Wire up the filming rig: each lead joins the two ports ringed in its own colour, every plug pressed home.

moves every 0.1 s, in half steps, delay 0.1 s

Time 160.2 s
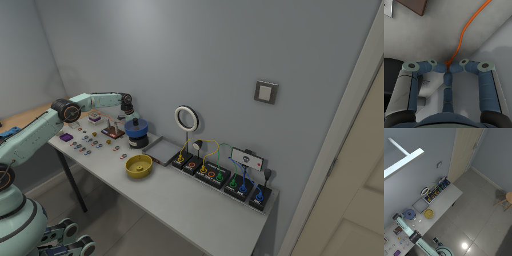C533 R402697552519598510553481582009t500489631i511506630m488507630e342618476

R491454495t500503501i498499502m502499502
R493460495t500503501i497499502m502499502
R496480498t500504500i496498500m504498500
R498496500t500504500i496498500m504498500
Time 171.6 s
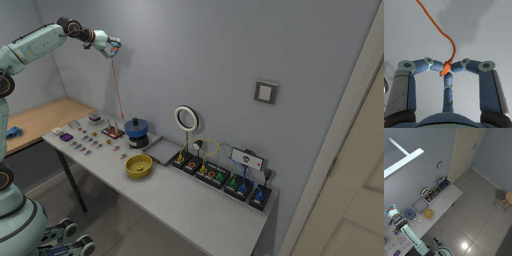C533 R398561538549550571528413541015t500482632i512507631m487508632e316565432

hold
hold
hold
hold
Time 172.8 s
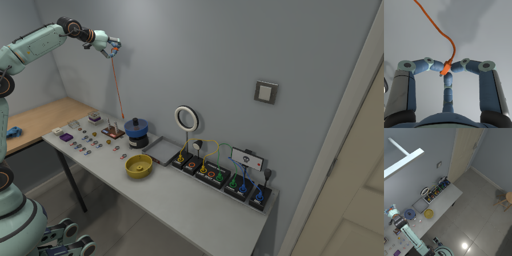C533 R398561538549550571528413541015t500482632i512507631m487508632e316565432

Ri499497499
hold
hold
hold
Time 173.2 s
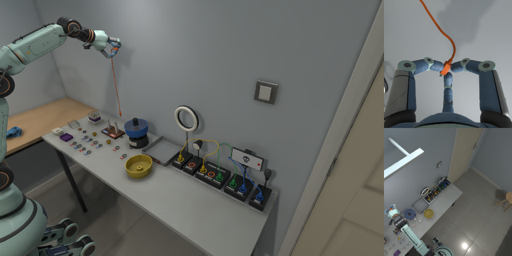C533 R398561538549550571528413541015t500482632i512507631m487508632e316565432

hold
R489498487498500502500
R479494473496500504500
R471490458493500505500
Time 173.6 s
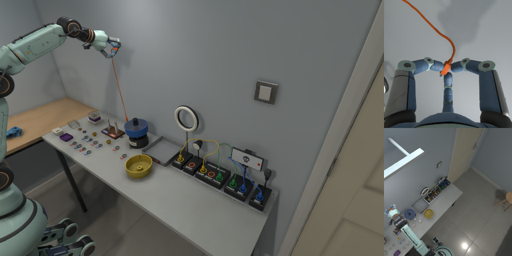C533 R397561537549551571529414542015t500482632i512507631m487508632e315565432

R464488449493500505500
R456490447491500507500
R448490444489500507500
R444494445489500507500
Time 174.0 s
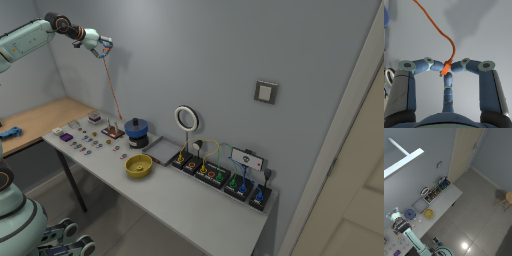C533 R388559525547557567533418547015t500482632i512507631m487508631e307561422

R439496449487500509500
R435500452487500511500
R434504458487500511500
R434506464485500510500
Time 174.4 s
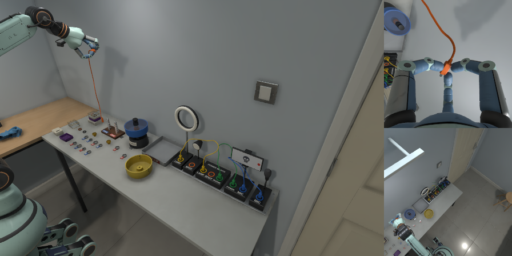C533 R376558515544564563537423553015t500482632i512507631m487508631e301559415

R435506468485500510500
R440508475487500509500
R448508480489500507500
R461508485493498507500
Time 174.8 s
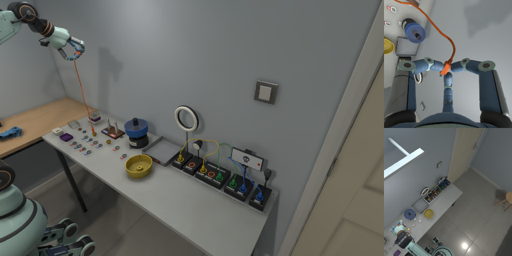C533 R362560508540573556541432560015t500482632i512507631m487508631e298558408

R475504491495498506500
R486502496
R496502500498500502500
hold
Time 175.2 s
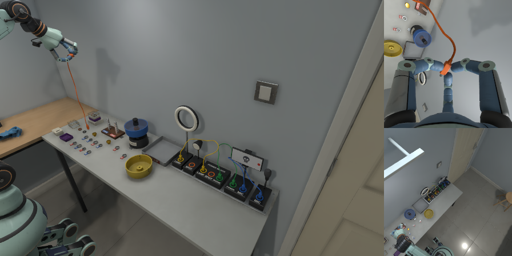C533 R355561506537576553543435563015t500482632i512507631m487508631e297558406

hold
hold
hold
B500498500
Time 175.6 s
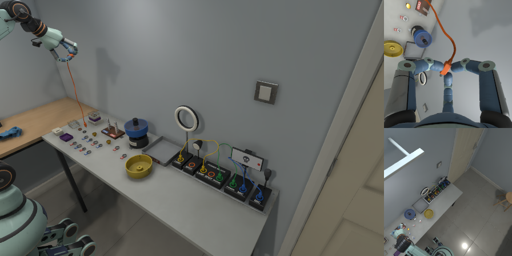C533 R356561506536577553543436563015t500482632i512507631m487508631e297558406

B500495500
B499493500
B499491500
B499488500
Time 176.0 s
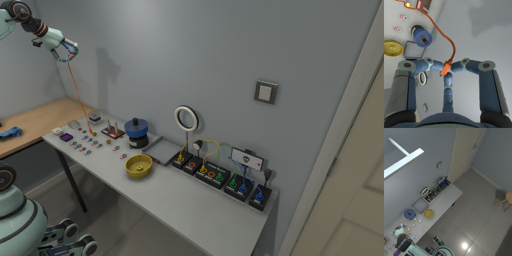C533 R357561505536577553543436563015t500482632i512507631m487508631e299558405

Rm500496499 B499486500
B499484500
B499481500
B499479500
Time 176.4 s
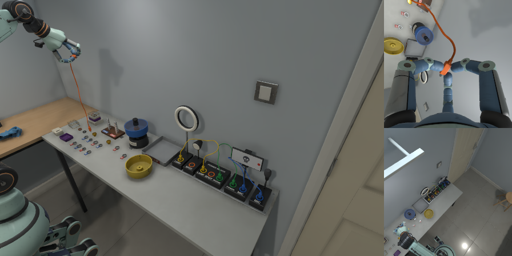C533 R361561501536577553543436563015t500482632i512507631m487507632e303558402

B499477500
B499475500
B498473500
B498471500
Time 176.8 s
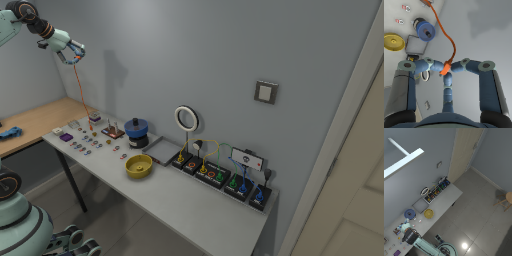C533 R369561495536577553543436563015t500482632i512507631m487507632e311558395

B498470500
B498468500
B498467500
B498466500
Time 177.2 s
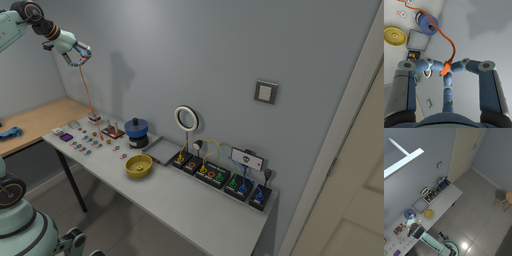C533 R381561485536577553543436563015t500482632i512507631m487507632e324558385

B498465500
B498463500
B498462500
B498461500
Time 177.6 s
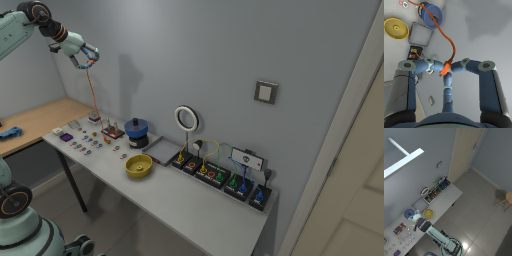C533 R392561477536577553543436563015t500482632i512507631m487507632e334558378

B498461500
B497460499
B497461499
B498461500
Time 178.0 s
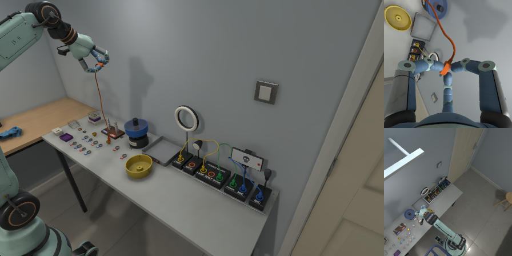C533 R407561464536577553544436563015t500482632i512507631m487507632e351558364

B498460500
B498460500
B498461500
B497461500
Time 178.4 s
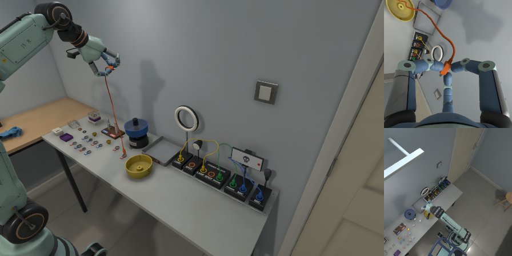C533 R421561454536577553544436563015t500482632i512507631m487507632e364558353

B497462500
B498463500
B498463500
B498464500
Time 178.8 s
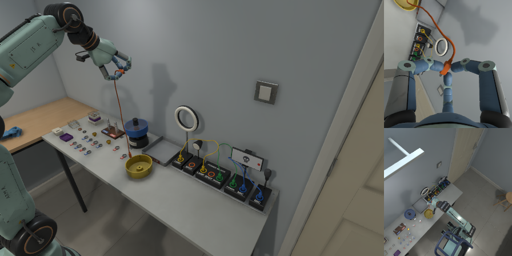C533 R434561443536577553544436563015t500482632i512507631m487507632e377558343

B498465500
B498467500
B498468500
B498470500
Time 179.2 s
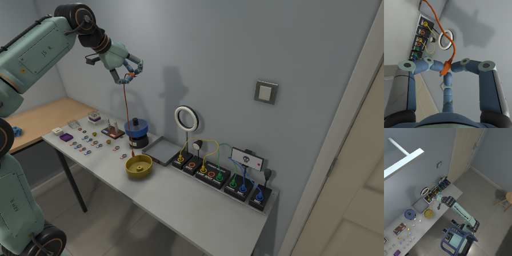C533 R446561434536577553544436563015t500482632i512507631m487507632e389558334

B498471500
B499473500
B499475500
B499477500
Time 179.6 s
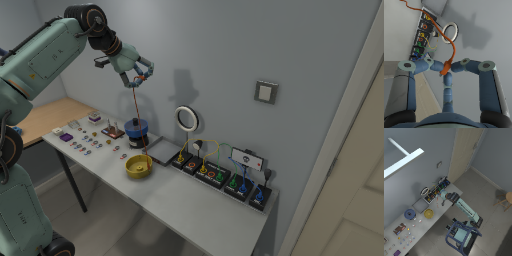C533 R454561427536577553544436563015t500482632i512507631m487507632e396558328

B498480500
B498481500
B499483500
B500486500
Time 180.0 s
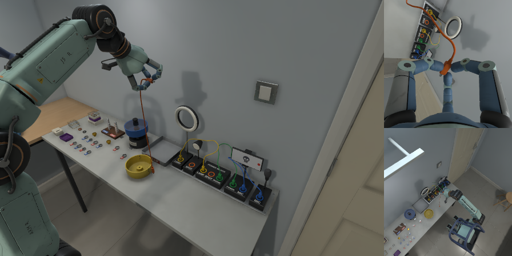C533 R461561421536577553544436563015t500482632i512507631m487507632e403558322

B500489500
B499491500
B499493500
B500495500
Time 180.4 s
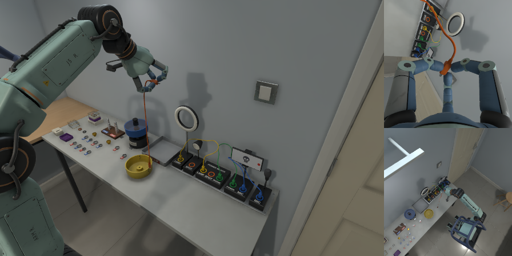C533 R466561417536577553544436563015t500482632i512507631m487507632e408558318

hold
R500500502
hold
hold
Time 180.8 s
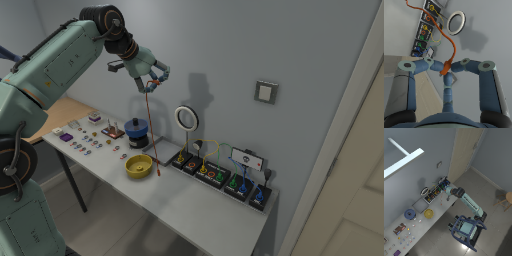C533 R467561417536577553544436563015t500482632i512507631m487507632e409558318

hold
hold
hold
hold
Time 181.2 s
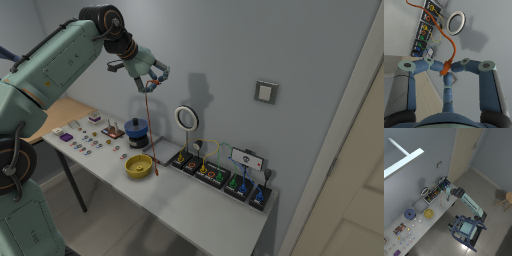C533 R467561417536577553544436563015t500482632i512507631m487507632e409558318

hold
hold
hold
hold
